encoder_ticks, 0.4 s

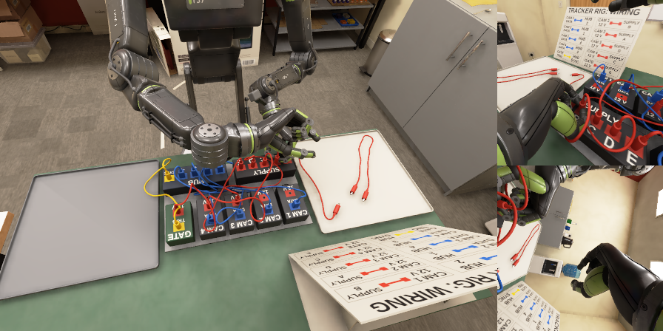R joints 60 4 -51 50 124 -66 -150, 568 141 243, 44 85 -31, -83 51 22, 13, tips 15 27 124, 15 67 125, 6 43 74, -10 41 66, -22 39 59. L joints 7 21 -43 113 -33 -74 114, 477 118 58, 59 -32 -74, -60 -79 -14, 2, tips 23 -33 108, 19 -55 109, 6 -45 63, -10 -43 56, -22 -42 51. Torso joints 429. Base. Camera 849 -76 625, -54 15 -82, 20 98 5
2736,2091,1472,2621,3464,1295,342,13,15,27,124,15,67,125,6,43,74,-10,41,66,-22,39,59,2129,2282,1555,3332,1674,1203,3346,2,23,-33,108,19,-55,109,6,-45,63,-10,-43,56,-22,-42,51,429,0,0,2048

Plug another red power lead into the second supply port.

2737,2090,1472,2618,3464,1294,341,13,15,27,124,15,67,125,6,43,75,-10,41,66,-21,39,59,2124,2281,1553,3315,1671,1213,3354,0,22,-61,86,26,-27,84,6,-44,63,-11,-43,56,-22,-42,51,429,0,0,2048
